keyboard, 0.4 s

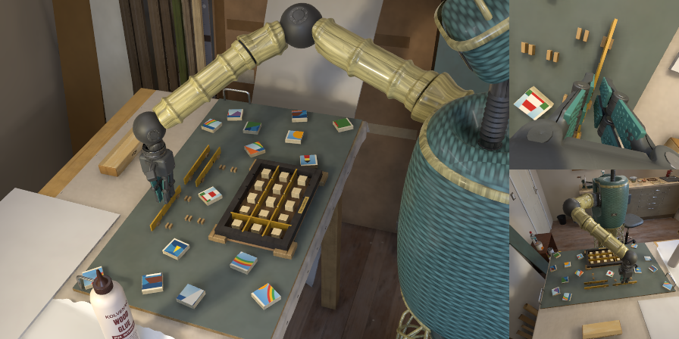R -342 1081 1242, 0 100 0, -93 0 36, 12. Base. Camera 2073, -5 63 77, 100 8 0

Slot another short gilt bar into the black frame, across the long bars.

> a4 f23 s8
